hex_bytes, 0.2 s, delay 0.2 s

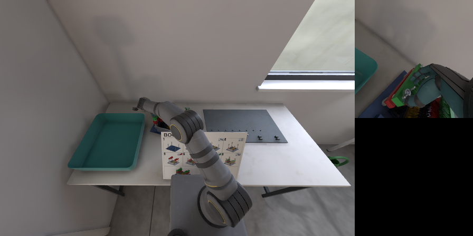R -156 603 551, -2 100 3, 25 -2 97, 36, tips 10 15 104, 20 64 105, 6 64 105. Base. Head 0 50. Camera 748, 0 77 64, 100 0 0

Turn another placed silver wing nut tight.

80C8A08027EB802768A89800800800800800800800800800800800800800800
